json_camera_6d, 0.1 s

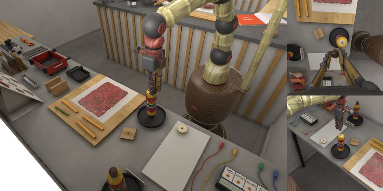R 46 -30 775, 4 74 67, 55 -58 60, 24. Base. Camera 759, -4 -73 -68
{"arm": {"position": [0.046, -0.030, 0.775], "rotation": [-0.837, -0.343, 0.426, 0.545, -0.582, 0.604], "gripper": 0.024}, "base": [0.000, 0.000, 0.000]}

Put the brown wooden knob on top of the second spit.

{"arm": {"position": [0.048, -0.044, 0.789], "rotation": [-0.992, -0.055, 0.117, 0.124, -0.677, 0.726], "gripper": 0.000}, "base": [0.000, 0.000, 0.000]}
